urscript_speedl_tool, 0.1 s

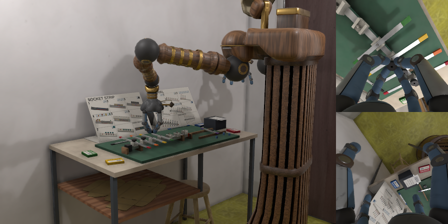R 516 255 2757, 0 100 0, -54 0 -84, 195, tips 0 -110 179, 109 0 179, 0 109 179, -109 0 179. L -88 459 2030, 0 100 0, 72 0 -69, 20, tips 0 20 178, 20 0 178, 0 -20 178, -20 0 177. Base. Camera 573, 0 17 98, 100 0 0

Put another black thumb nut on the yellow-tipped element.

speedl(in_tool([0.000, 0.000, 0.000, 0.00, 0.00, 0.00]), a=5) # right
rq_move(0) # right
set_thumb([0.000, 0.000, 0.000]) # right
set_index([0.000, 0.000, 0.000]) # right
set_middle([0.000, 0.000, 0.000]) # right
set_ring([0.000, 0.000, 0.000]) # right
speedl(in_tool([0.000, 0.000, 0.020, 0.00, 0.00, 0.00]), a=5) # left
rq_move(248) # left
set_thumb([0.000, 0.000, 0.000]) # left
set_index([0.000, 0.000, 0.000]) # left
set_middle([0.000, 0.000, 0.000]) # left
set_ring([0.000, 0.000, 0.000]) # left
set_base([0.000, 0.000, 0.00])
